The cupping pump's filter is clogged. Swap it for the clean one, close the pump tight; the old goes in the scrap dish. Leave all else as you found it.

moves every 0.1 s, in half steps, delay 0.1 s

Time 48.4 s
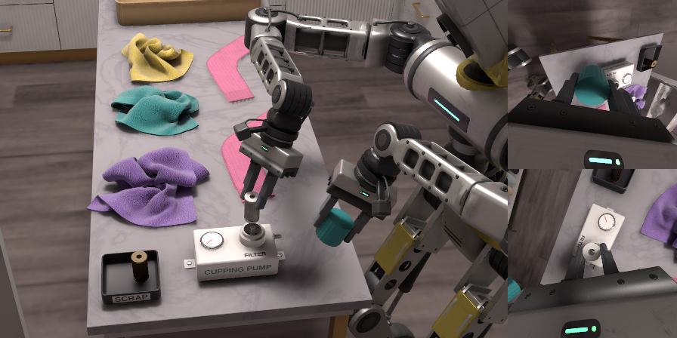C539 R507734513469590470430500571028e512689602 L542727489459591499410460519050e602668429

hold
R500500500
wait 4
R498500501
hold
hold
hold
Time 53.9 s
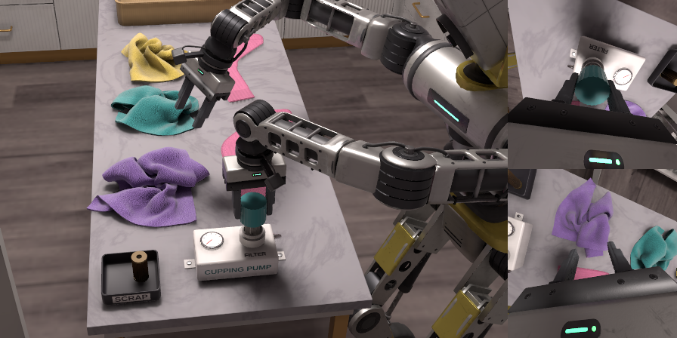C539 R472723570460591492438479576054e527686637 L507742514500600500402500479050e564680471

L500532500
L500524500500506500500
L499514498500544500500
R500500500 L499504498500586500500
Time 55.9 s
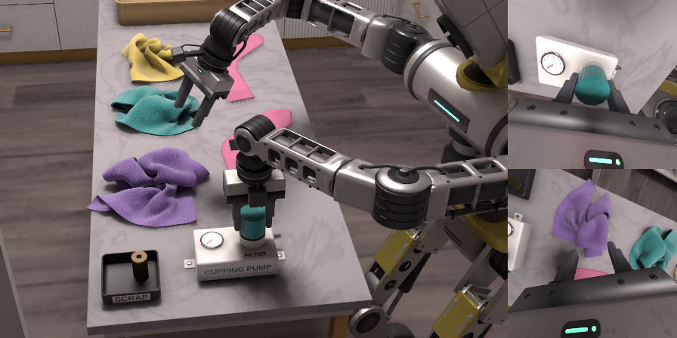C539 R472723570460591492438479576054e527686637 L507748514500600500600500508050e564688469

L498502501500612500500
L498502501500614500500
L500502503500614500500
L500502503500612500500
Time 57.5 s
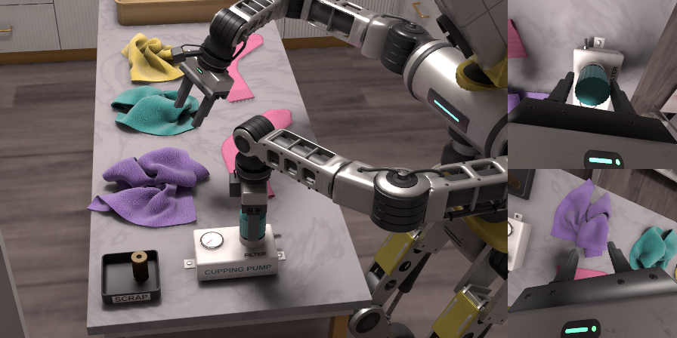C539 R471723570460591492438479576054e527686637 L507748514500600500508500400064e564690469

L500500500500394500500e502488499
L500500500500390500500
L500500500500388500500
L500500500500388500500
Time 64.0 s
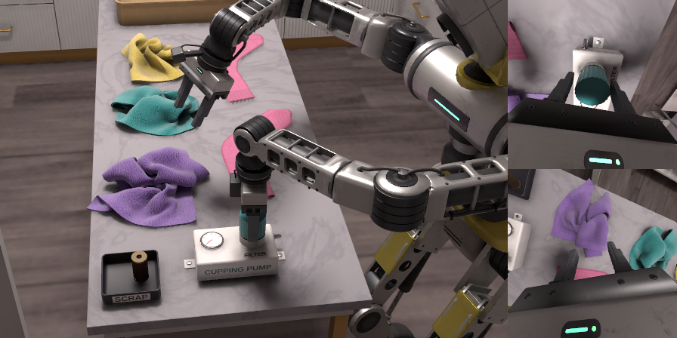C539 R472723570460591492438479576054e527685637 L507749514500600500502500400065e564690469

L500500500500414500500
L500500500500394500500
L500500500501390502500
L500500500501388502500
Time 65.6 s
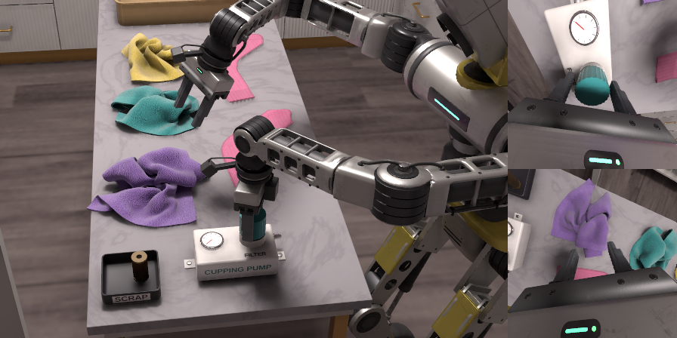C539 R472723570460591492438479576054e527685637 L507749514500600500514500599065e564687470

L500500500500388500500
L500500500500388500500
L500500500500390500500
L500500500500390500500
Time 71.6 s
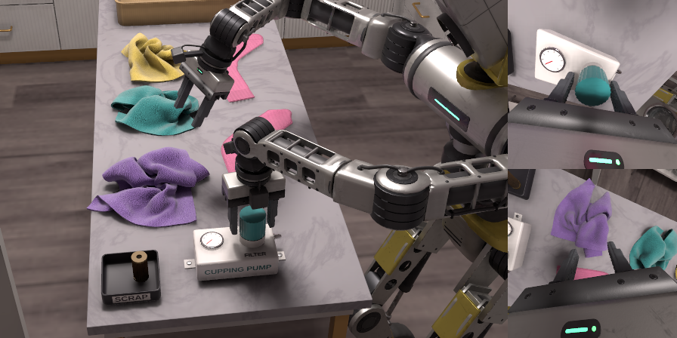C539 R472723570460591492438479575054e527685637 L507749514501600500592500540064e564689469

L500502500500390500500
L499500498500388500500
L500500500500388500500
L501500502500390500500
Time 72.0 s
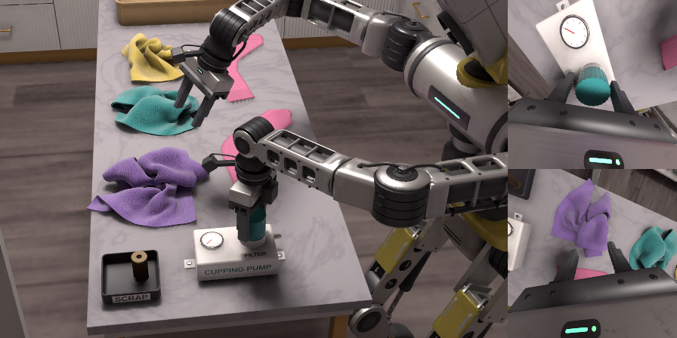C539 R472723570460591492438479576054e527685637 L507749514500600500534500594064e564688469

L500500500500390500500
L500500500500388500500
L500500500500388500500e501490502
L500500500500388500500
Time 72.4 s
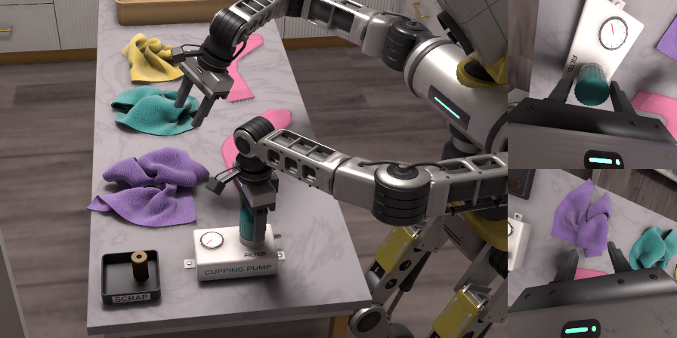C539 R472723570460591492438479576054e527685637 L507749514500600500455500589064e564687469

L500498500500390500500
L500498500500390500500
L500500500500388500500
L500500500500396500500
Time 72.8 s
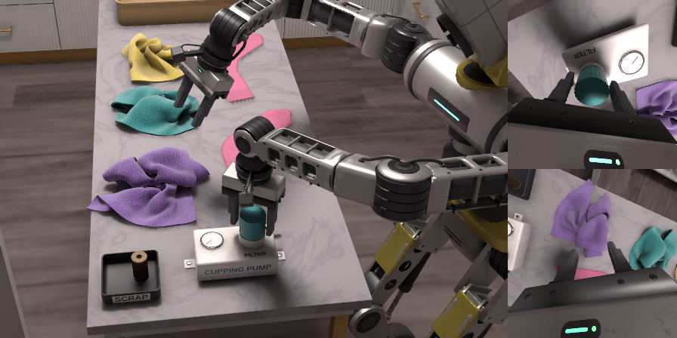C539 R471723570460591492438479576054e527686637 L507749514500600500404500529064e564685470

L500500500500434500500
hold
hold
L500500500500500500460
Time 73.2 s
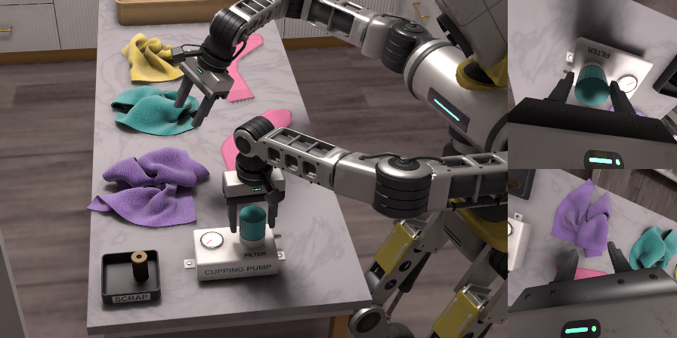C539 R472723570460591492438479576054e527686637 L507749514500600500402500479064e564684470

L500500500500500500460
L500500500500500500460
L498500501500500500490
L498500501500508500490
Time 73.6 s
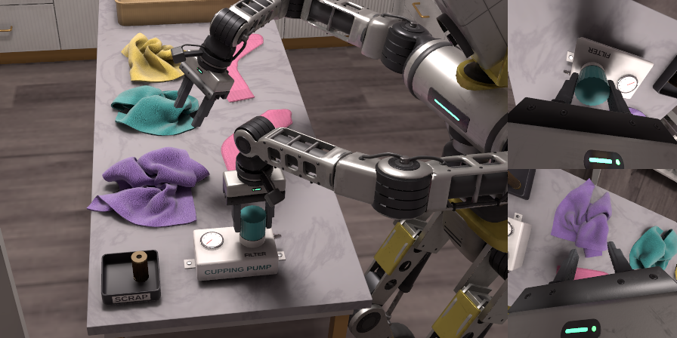C539 R472723570460591492438479576054e527686637 L507749514500600500402500479051e564684470

L500500500500542500490
L500500500500580500500
L500500500500602500500
L500500500500604500500
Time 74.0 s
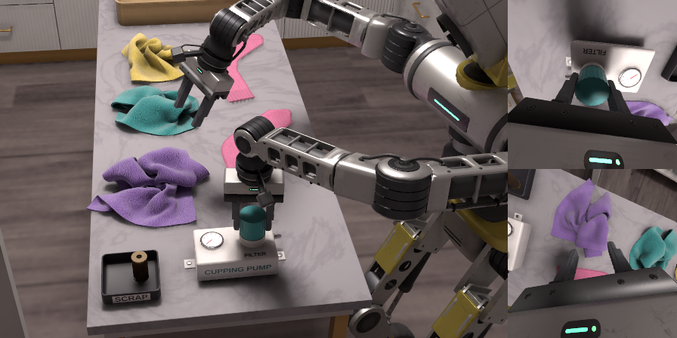C539 R471723570460591492438479576054e527686637 L507749514500600500400500508051e564685470

L500500500500604500500
L500500500500604500500
L500500500500604500500
L500500500500604500500
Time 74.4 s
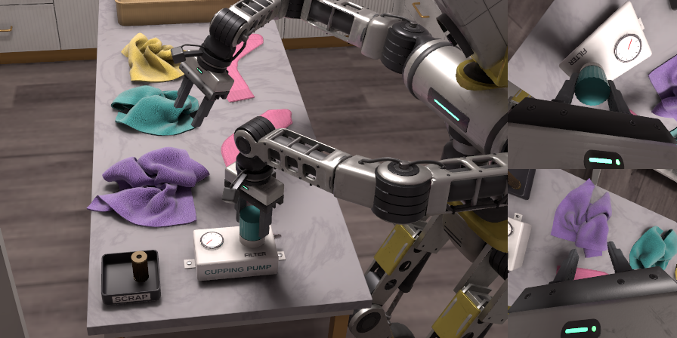C539 R471723570460591492438479576054e527686637 L507749514500600500434500575051e564686469

L500500500500606500500
L500500500500606500500
L500500500500604500500
L500500500500604500500
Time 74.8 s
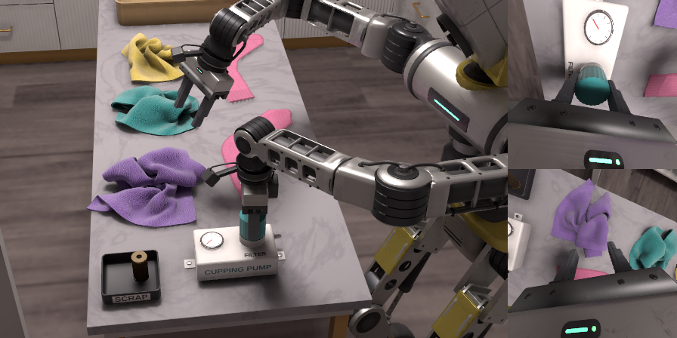C539 R471723570460591492438479576054e527686637 L507749514500600500505500600051e564687469

L500500500500604500500
L500500500500604500500
L500500500500604500500
L500500500500604500500
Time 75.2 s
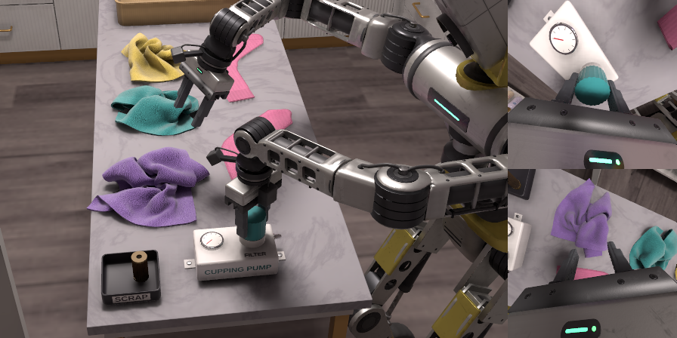C539 R472723570460591492438479576054e527686637 L507749514500600500573500569051e564688469

L500500500500604500500
L500500500500604500500
L499500498500604500500
L499500498500602500500
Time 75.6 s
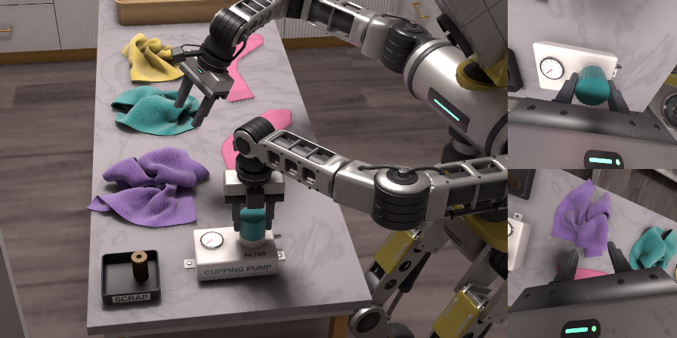C539 R472723570460591492438479576054e527686637 L507749514500600500600500499051e564689469

L499500498500586500500
L500500500500566500500
L500500500500558500500
L499500498500558500500
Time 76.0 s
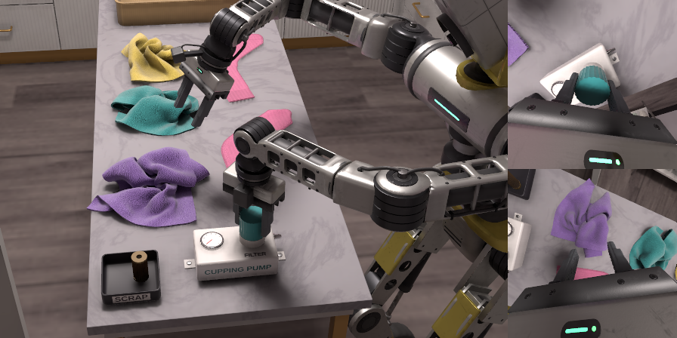C539 R472723570460591492438479576054e527686637 L507749514500600500581500441051e564690469

L499500498500558500500
L499500498500558500500
L501500502500562500500
L502500503500560500500
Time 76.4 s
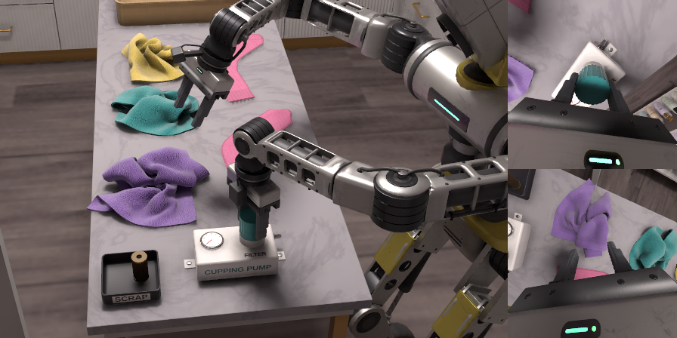C539 R471723570460591492438479576054e527686637 L507749513500600500553500415051e564690469

L501500502500540500500
hold
hold
hold
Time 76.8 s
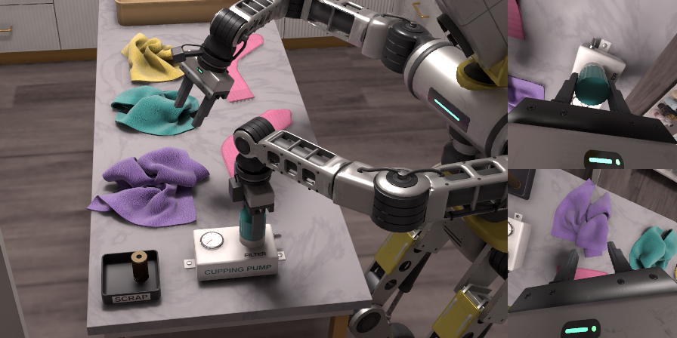C539 R472723570460591492438479576054e527686637 L507749514500600500529500404051e564690469

L500500500500504500517
hold
hold
hold
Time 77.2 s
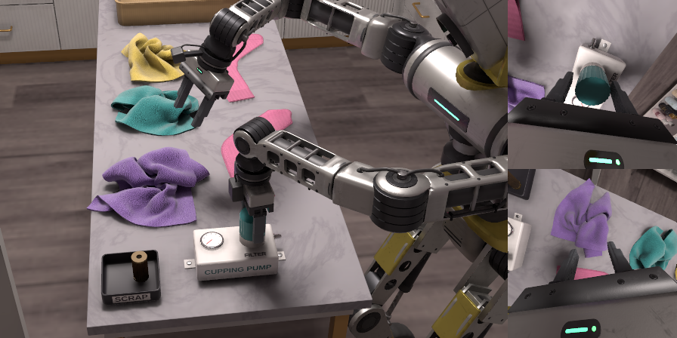C539 R471723570460591492438479576054e527686637 L507749514500600500528500404068e564690469

L500490500
L500470500
L502444499
L509424498500500503500
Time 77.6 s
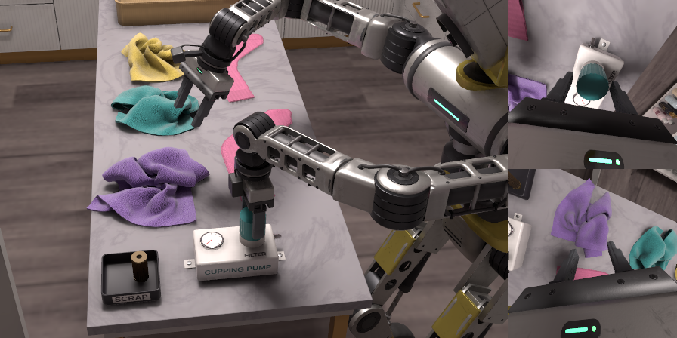C539 R471723570460591492438479576054e527686637 L507745514500600500527500404068e564689469

L519424496502500509507
L532444493504500522500
L544460492506500531512
L551466491505500534500
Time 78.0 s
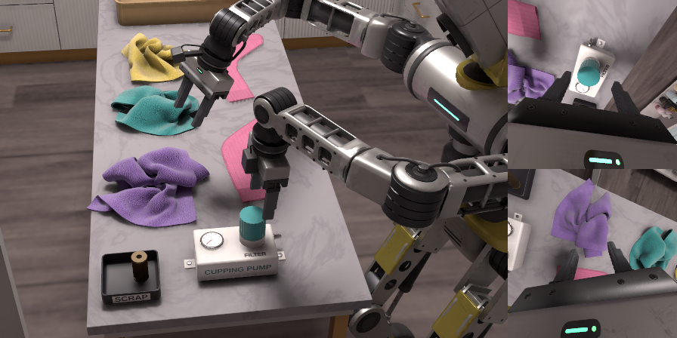C539 R471723570460591492438479576054e527686637 L512731513489599502527505404082e567681462

L551468491507500532506
L551470491507502530500e547478439
L542476493505502524500
L532484496503500518500
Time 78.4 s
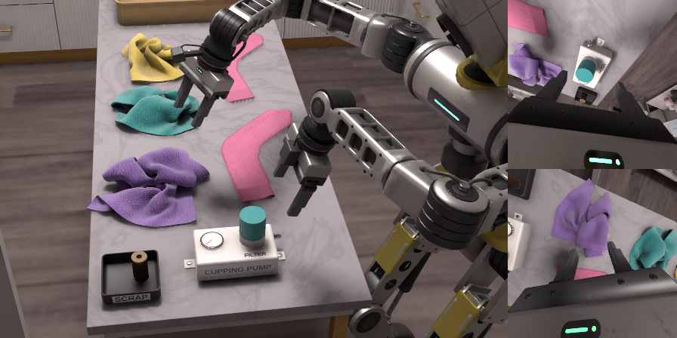C539 R472723570460591492438479575054e527686637 L523724511466594506524515404088e577676447

L519490498503500510500
hold
L501500502500500500503
hold
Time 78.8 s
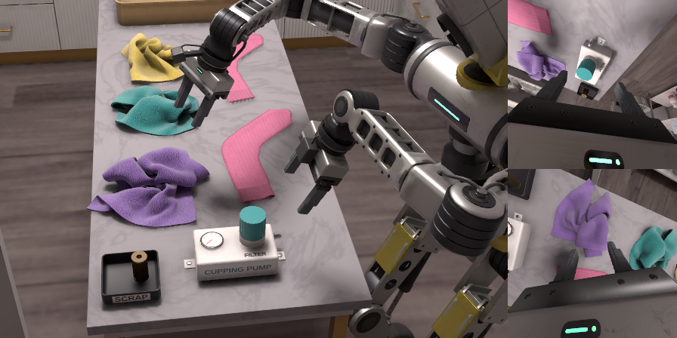C539 R472723570460591492438479576054e527686637 L527722510459591508523518404088e582675442

hold
hold
hold
hold
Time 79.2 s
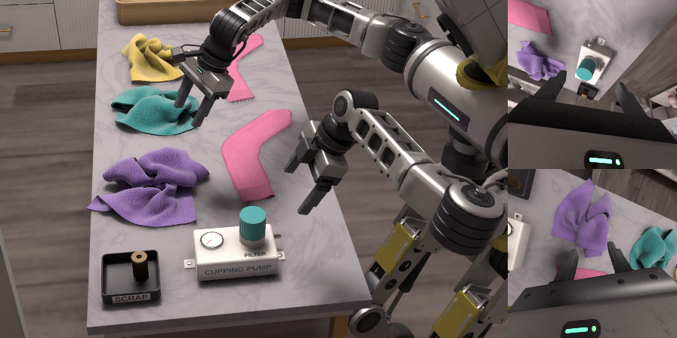C539 R472723570460591492438479576054e527686637 L526722511460591507523518404091e581675442

hold
hold
hold
hold
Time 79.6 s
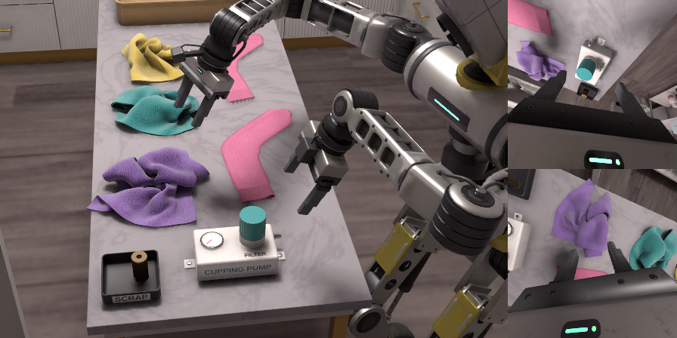C539 R472723570460591492438479576054e527686637 L526723511460591507523518404091e581675442

done
